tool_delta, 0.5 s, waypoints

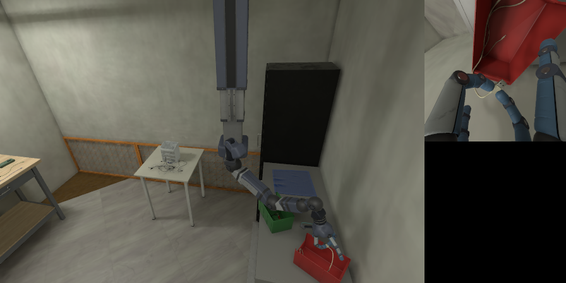R 527 1055 681, 28 91 -31, 93 -17 32, 9, tips 0 -13 132, 101 0 140, 0 12 132, -89 0 145. Base. Camera 2142, -3 50 86, 100 6 0

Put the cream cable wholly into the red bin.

R535480580501503500491t500507496i501500500m499488492r499500500 B500500500
